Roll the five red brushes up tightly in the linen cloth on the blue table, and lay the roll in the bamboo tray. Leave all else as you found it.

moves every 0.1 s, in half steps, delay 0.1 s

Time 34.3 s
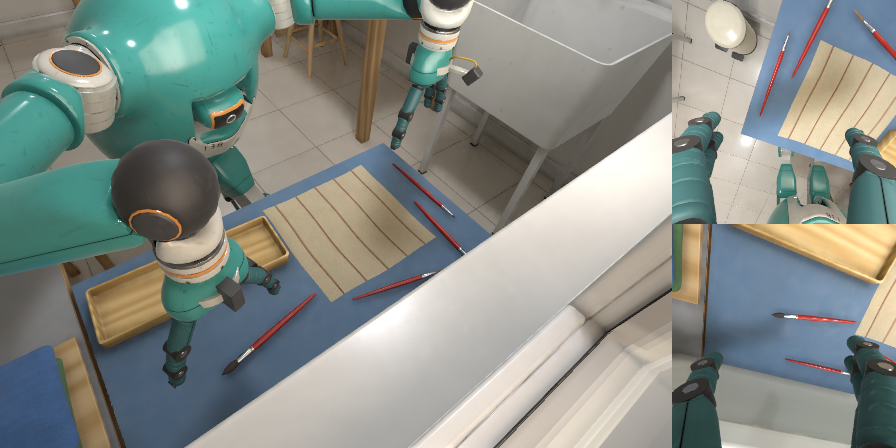C551 R470608299500600499557501582126t500425646i512574647m488574647e401575305 L540604400500600500442499419126t500575645i512426647m488426647e547577468

hold
R500496500 L500496500
R500484500e501492501 L500484500e497488500
R500468500499500499500e501478501 L499468501499500499500e494472500
R500456500e500464503 L499456501e493458501
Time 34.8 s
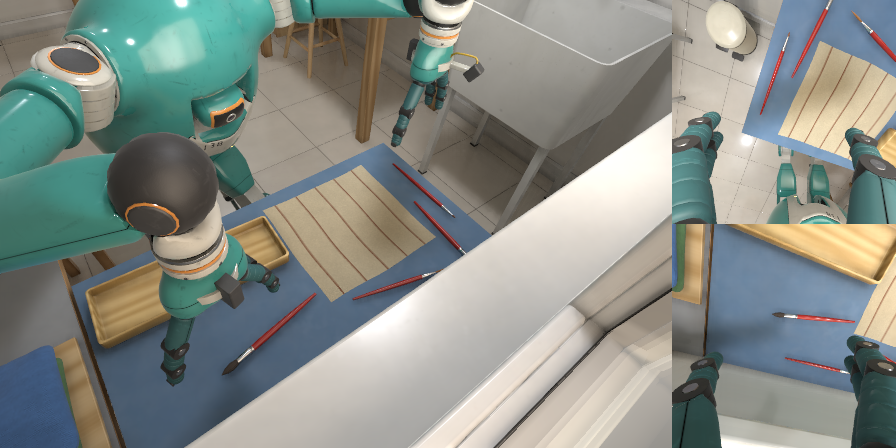C551 R470607299500600499557501582126t500425646i512574647m488574647e401575305 L540602400500600500442499419126t500575645i512426647m488426647e547576468

R499446501e501456504 L499446501e490448501
R499436501500500500500e504452507 L500436500e489442500
R500444500e501452507 L500444500499500499500e489444503
R500448500499500499500e498452507 L500448500e487444504
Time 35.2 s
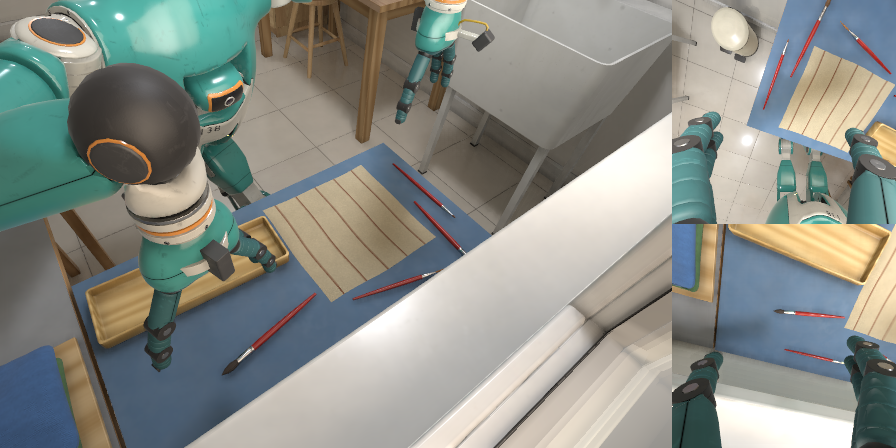C551 R470593299501600498557501582126t500425646i512574647m488574647e402566306 L540589400500600499442499419126t500575645i512426647m488426647e545565468

R499452501e497450508 L499452501e486446505
R499452501e496448510 L499452501e483444505
R499452501e497446511 L499452501e481440507
R500456500e495450513 L500456500e481444507
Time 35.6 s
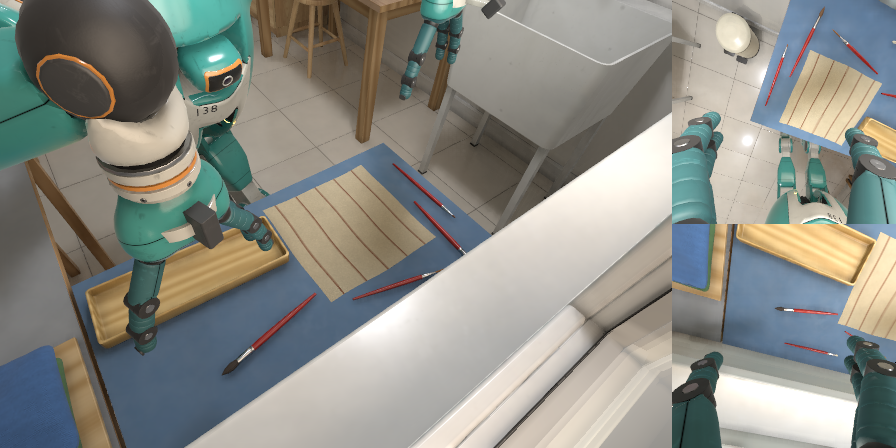C551 R470582299502600498557501582126t500425646i512574647m488574647e401555308 L540578400501600498442499419126t500575645i512426647m488426647e542553469

R500462500e498458513 L500462500499500499500e480452505
R500462500e498456516 L500462500e477450505
R500462500e497454520 L500462500500500500500e472448505
R500474500e499458523 L500474500e467452504
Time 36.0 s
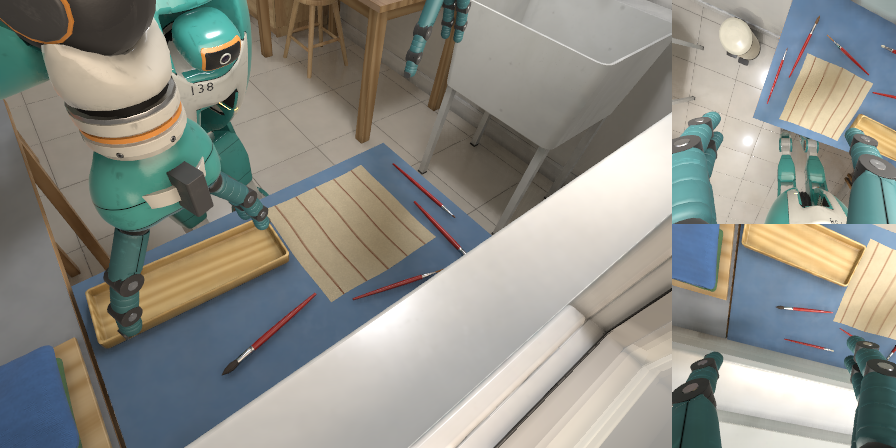C551 R470572299502600498557501582126t500425646i512574647m488574647e401544311 L540568400502600498442499419126t500575645i512426647m488426647e537541470

R501488499501500501500e501462527 L501488499501500501500e463458502
R503502497503500503500e505480520 L503504497503500503500e476478498
R503512497 L503514497
hold
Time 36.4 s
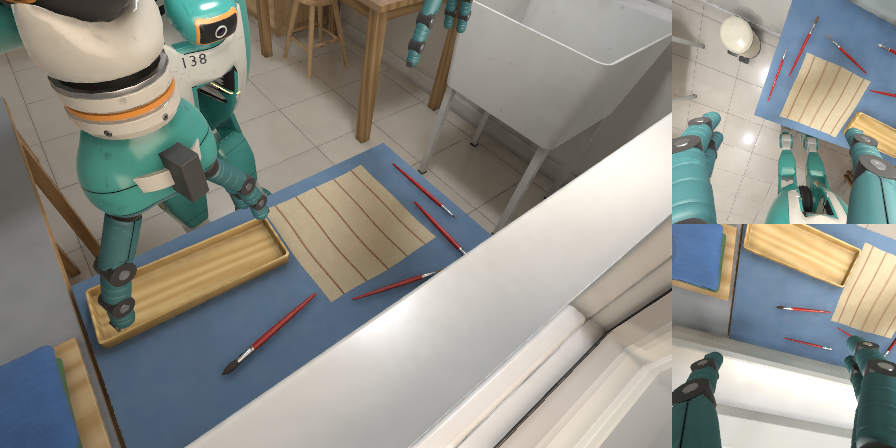C551 R470571299500600499557500582126t500425646i512574647m488574647e401536316 L540567400500600500442500419126t500575645i512426647m488426647e530532471

R503492500499500499500
L499486501499500499500
hold
B501501496
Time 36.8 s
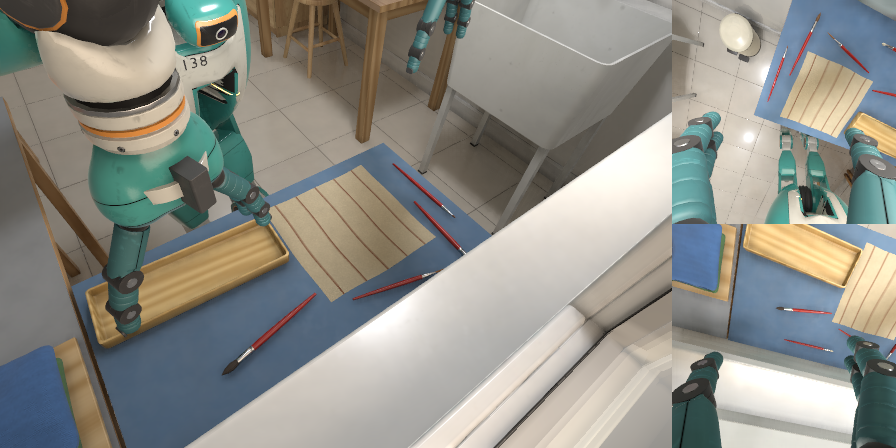C551 R470572299500600499557501582126t500425646i512574647m488574647e402537316 L540568400500600500442500419126t500575645i512426647m488426647e531533470

B506505484
B513511466
B519516450
B523519439
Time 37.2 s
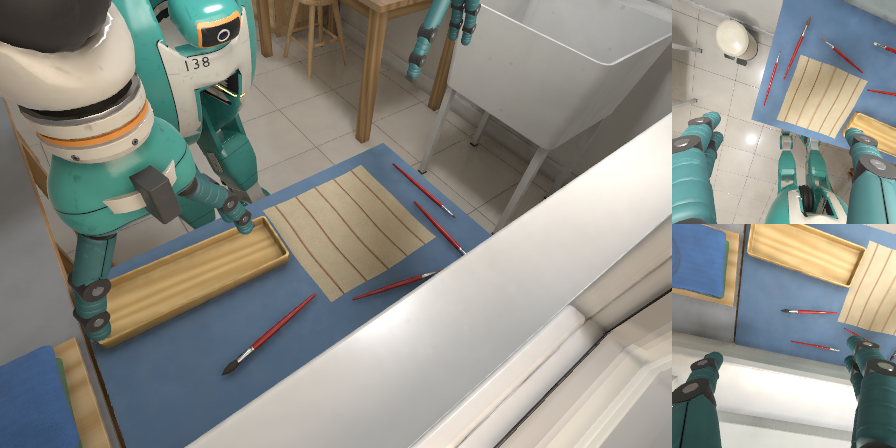C551 R464571296500600499562501578126t500425646i512574647m488574647e399537317 L541567392500600500437500423126t500575645i512426647m488426647e535533465

B525521434
B525520434
B523518440
B519515451
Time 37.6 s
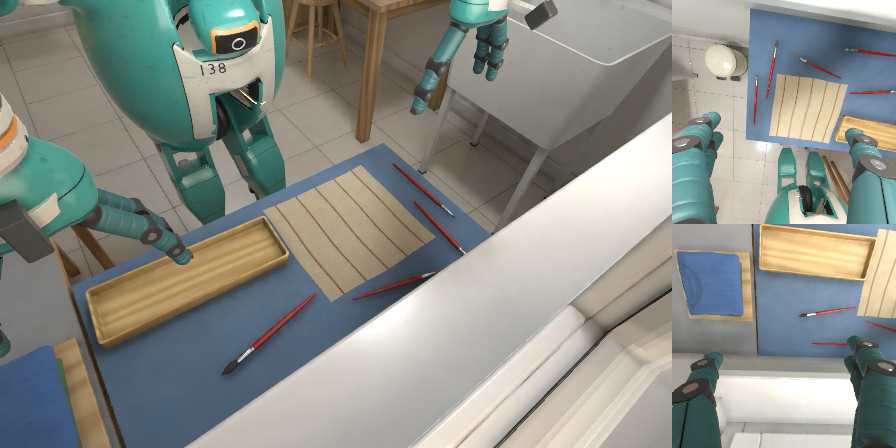C551 R449571289500600499576501565126t500425646i512574647m488574647e388537323 L542568369499600500423500436126t500575645i512426647m488426647e550533442

B513511465
B506506482
hold
hold
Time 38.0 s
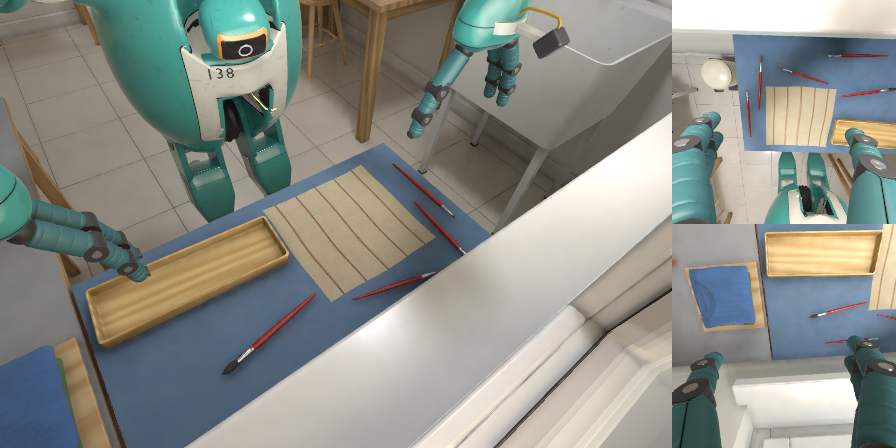C551 R441572287500600499582501557126t500425646i512574647m488574647e382537327 L541568358499600500417500444126t500575645i512426647m488426647e556533427

hold
hold
hold
hold
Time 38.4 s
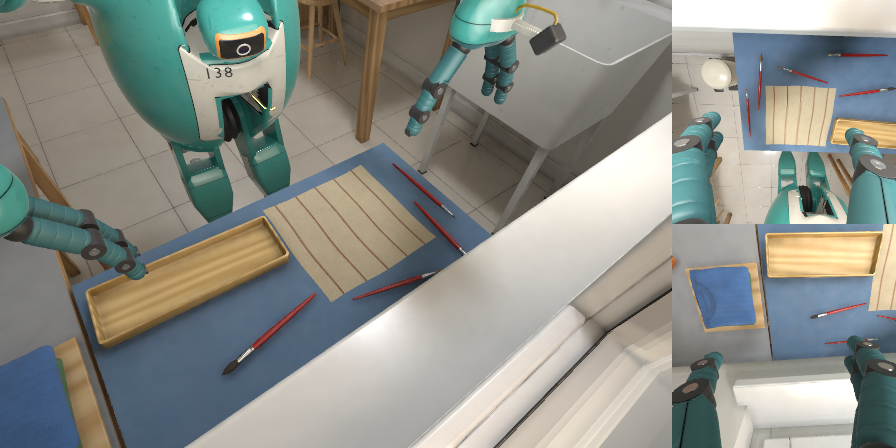C551 R441572288500600499582501558126t500425646i512574647m488574647e382537327 L541568358500600500418500443126t500575645i512426647m488426647e556533428

hold
hold
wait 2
R500500500 L500500500 E502512
E506536
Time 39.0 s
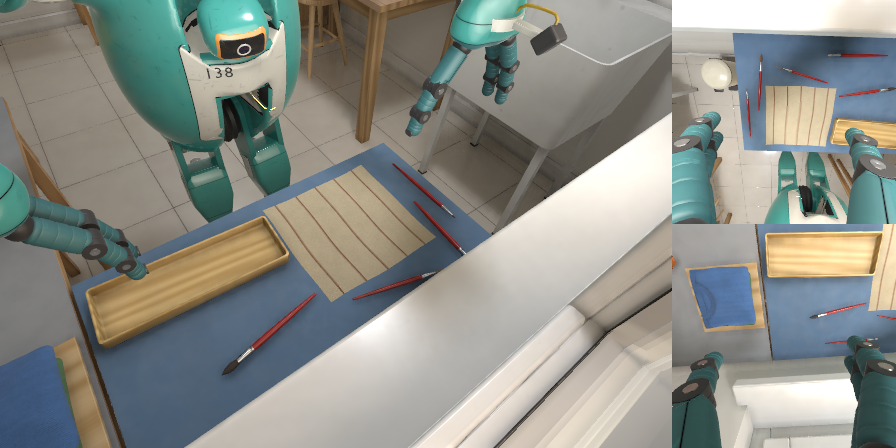C551 R441571288500600499582501558126t500425646i512574647m488574647e382537327 L541567358500600500418500443126t500575645i512426647m488426647e556533428

E510561
E512572
E510560
hold
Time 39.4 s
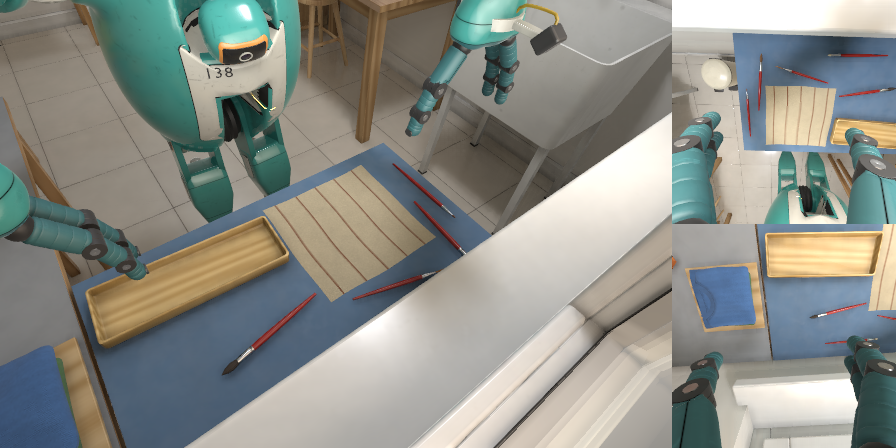C551 R441571288500600499582501558126t500425646i512574647m488574647e382537327 L541567358500600500418500443126t500575645i512426647m488426647e556533428

hold
hold
hold
hold
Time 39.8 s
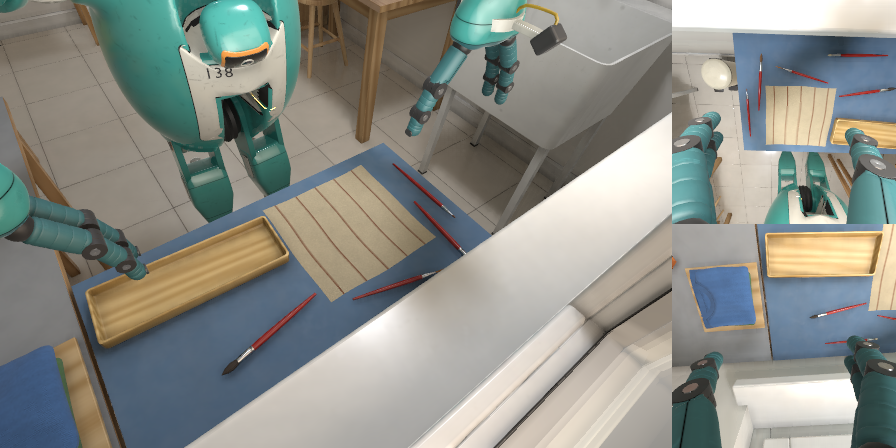C551 R441571288500600499582501558126t500425646i512574647m488574647e382537327 L541567358500600500418500443126t500575645i512426647m488426647e556533428

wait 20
R513512505497492501500t500508500i500492500m500492500e503496499 L497514496500492500500t500492500i500509500m500509500e500496500
R530524512497482501500t500512500i500488500m500488500e507496499 L498530492500484500500t500488500i500512500m500512500e499494502
R546538517495472502500t500511500i500489500m500489500e515506497 L496546486500478500500t500489500i500511500m500511500e499492502
R557548521493466501500t500509499i500490499m500490499 L495554484500472500500t500491499i500511499m500511499e497500496
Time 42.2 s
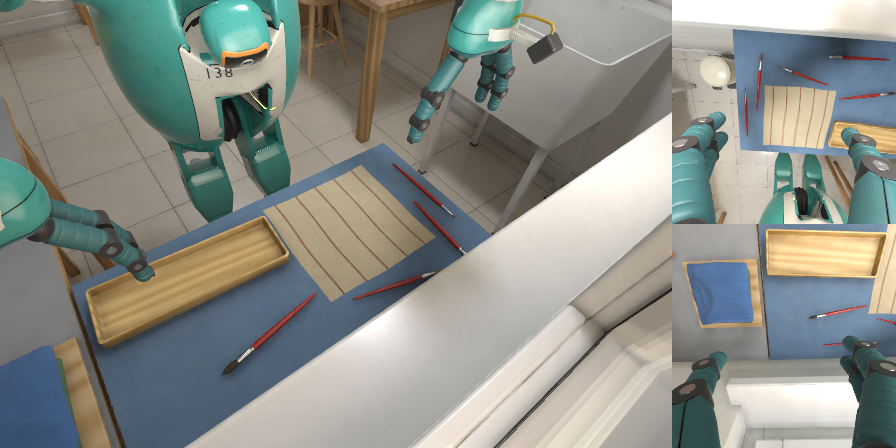C551 R444574289499600498578502563117t500432646i512566647m488566647e383537327 L540571358500600500421500439117t500568646i512434647m488434647e556533428

R560554524493464501500t500507500i500489500m500489500 L495558484500468500500t500493500i500511500m500511500
R560554524493464501500t500506500i500489500m500489500 L495558484500468500500t500494500i500511500m500511500
R561552523493462501500t500506500i500488500m500488500 L493560484498470499500t500494500i500512500m500512500
R562554524493462501500t500507499i500489497m500489497 L493560484498470499500t500493500i500512497m500512497
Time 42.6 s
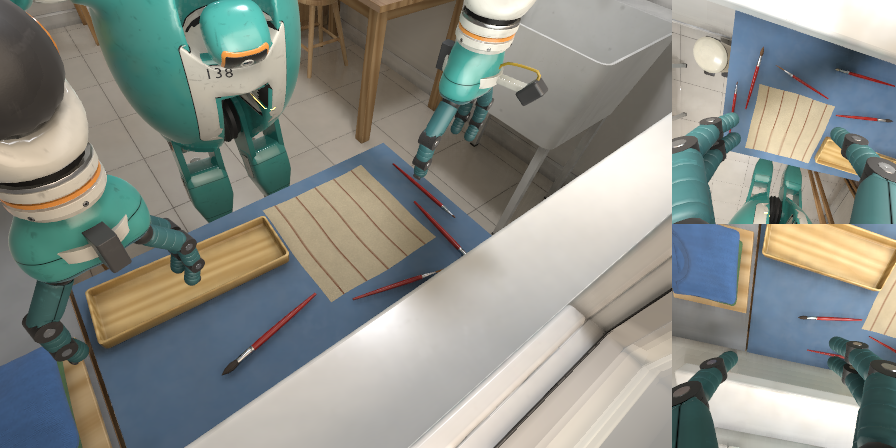C551 R454583293499600493562506579097t500441646i512555647m488555647e389541326 L539581355500600500434500425097t500559646i512445647m488445647e555535426

R561554523493462501500t500507500i500489493m500489493 L494558483500470500500t500493500i500512493m500512493
R560554524491462500500t500508500i500488487m500488487 L494560483500468500500t500492500i500513486m500513486
R560554524491464500500t500508498i500488487m500488487 L495560484500468500500t500491498i500511487m500511487
R560552524493464501500t500509494i500489490m500489490 L495558484498470499500t500491494i500510491m500510491
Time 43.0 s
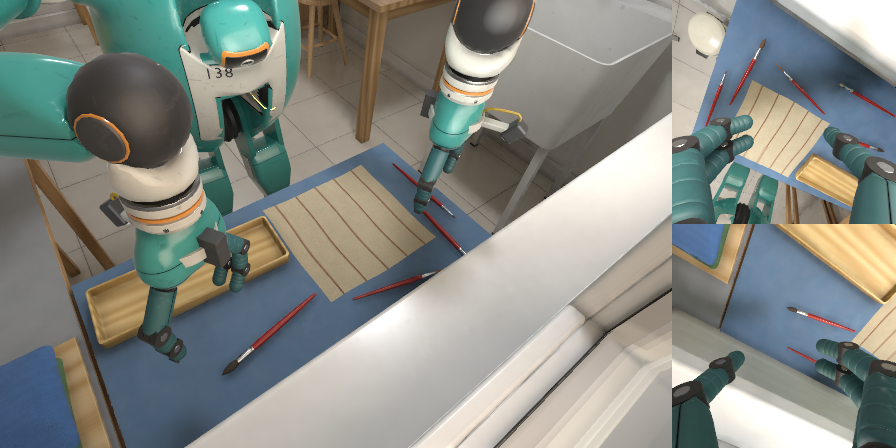C551 R469597298502599487533511594071t500450646i512538640m488538640e397547325 L538596350500600500456500410070t500550646i512463640m488463640e554541423

R559552522492462502500t500509491i500489496m500489496 L494558485498470499500t500491491i500510496m500510496
R561554523492462502500t500511487i500490498m500490498 L493560484500468500500t500490488i500509499m500509499
R561554523493464501500t500511489i500494500m500494500 L494560483500468500500t500489489i500506500m500506500
R561554523493462501500t500509493i500495500m500495500 L494560483500470500500t500490493i500505500m500505500
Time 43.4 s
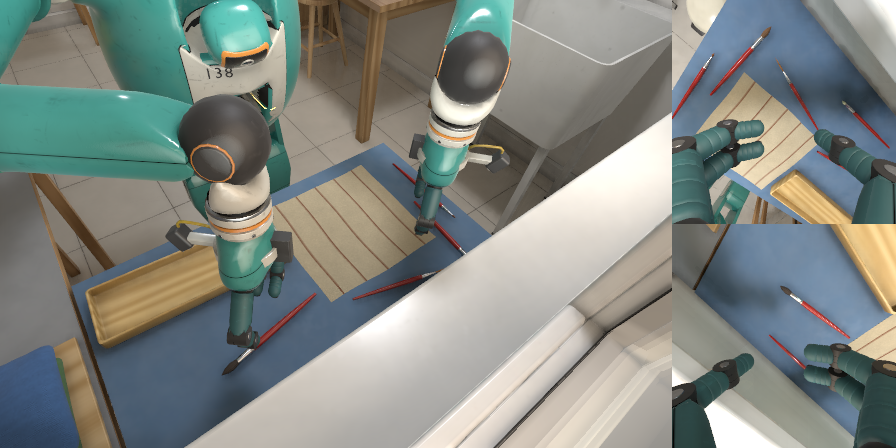C551 R482608303504598482506517598045t500463637i512525631m488525631e406553326 L537608347500600500478500402046t500538637i512475631m488475631e552548420

R558554523491462500500t500507497 L495560484500470500500t500492497
R559554522491464500500t500506500 L495558484498468499500t500494499
R555558512493464501500t500505500 L494558485498468499500t500495500
R552562502493462501500 L498560487500470500500t500497499
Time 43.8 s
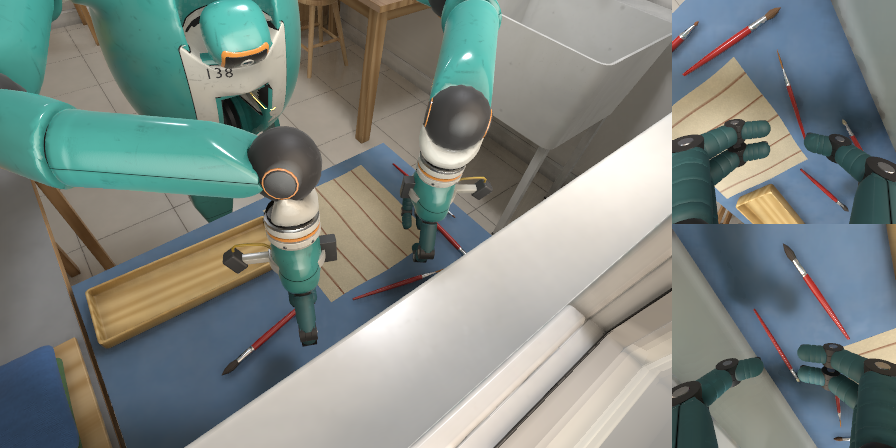C551 R496620308509597479479523595030t500473629i512520631m488520631e416559329 L536621343500600500502500400030t500527630i512480631m488480631e547555416

R544566488493462501500t500505499i500497499m500497499 L501562487500470500500t500495499i500503499m500503499
R536566477491464500500t500501500i500499500m500499500 L502558488498470499500t500499500i500501500m500501500
R526558474493468501500t500503499i500497499m500497499 L502550492498474499500t500497499i500503499m500503499
R517544478494476499500t500502500i500501500m500501500 L503540495500480500500t500498500i500499500m500499500
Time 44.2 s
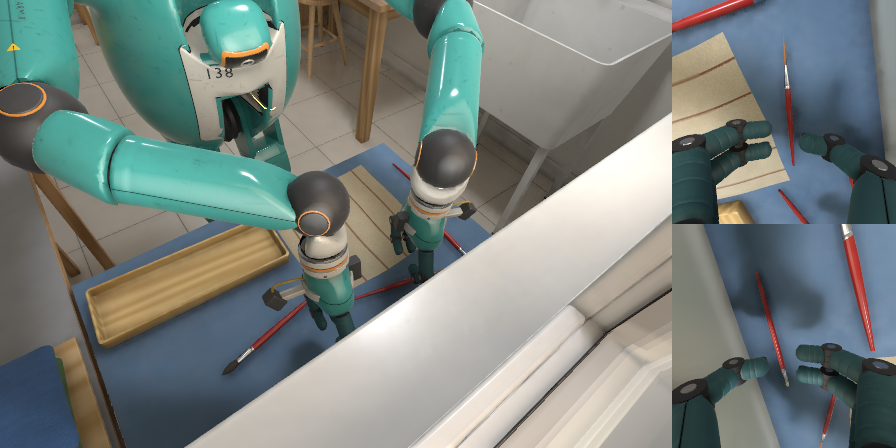C551 R505632307514596477456526586025t500477629i512519631m488519631e425565334 L536633341500600500522500402025t500523629i512481631m488481631e543562413

R510524487497486498500 L502522497500488500500
R503510495
hold
hold
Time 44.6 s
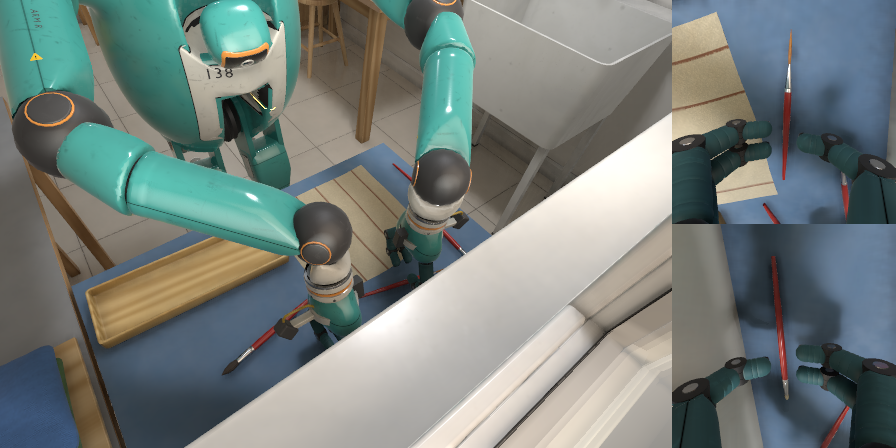C551 R508640303517596477443529577023t500479629i512519630m488519630e427568336 L536640339500600500534500406023t500521629i512481630m488481630e540565412

R507510492508498507500 L499514497500498500500
R512520484515494511500 L500528496
R512524486513496510500 L500532496501498498500
R507524492508498507500 L502526497
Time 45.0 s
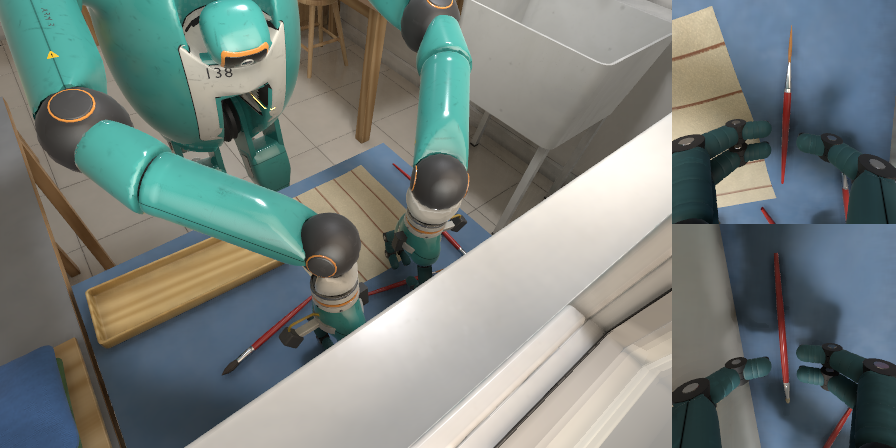C551 R509642302514597482441523577023t500479629i512519630m488519630e434569339 L536643339500600500535500406023t500520629i512480630m488480630e539567412

R505522496506500506500 L499522497
R501520498504500505500 L500520500
R502514501 L499514502
R501504498500500500500
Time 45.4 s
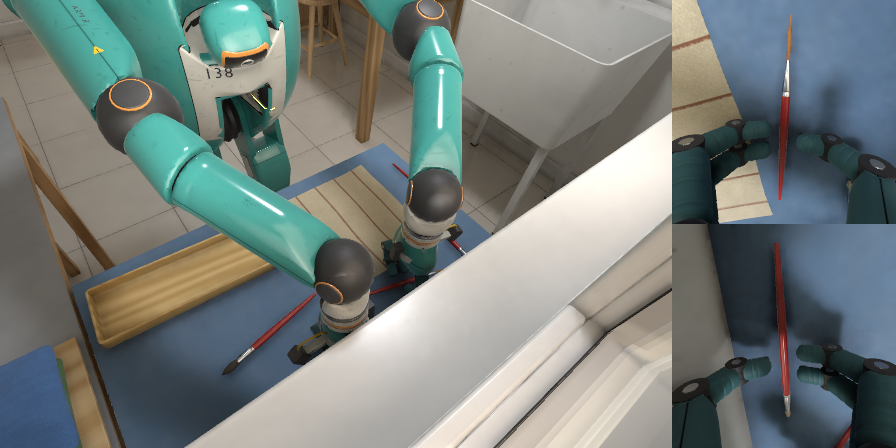C551 R510646300510599487440516578023t500479629i512519630m488519630e444570347 L536647338500600500536500407023t500520629i512480630m488480630e536570410

hold
R498500499
hold
hold
